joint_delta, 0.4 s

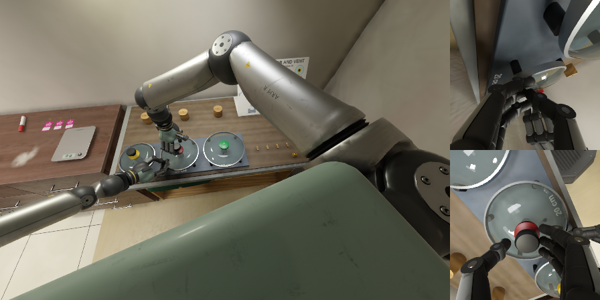R joints 96 -7 -126 67 -57 19 32, 567 44 118, 1 0 -100, -72 69 0, 48, tips 0 -33 145, 23 32 147, 0 32 147, -23 31 147. L joints 68 57 -118 105 4 0 -59, 514 123 80, 41 -71 -58, 89 18 42, 0, tips 0 9 141, 23 7 142, 0 -3 145, -23 6 142. Torso joints 824. Base. Camera 114 -24 737, 47 -20 -86, -38 -92 0

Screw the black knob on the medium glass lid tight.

R502493494495504507001500t500500500m500500500r500500500 L499495500496500499502503t500504500i500493503m500500501r500494503 B500500500
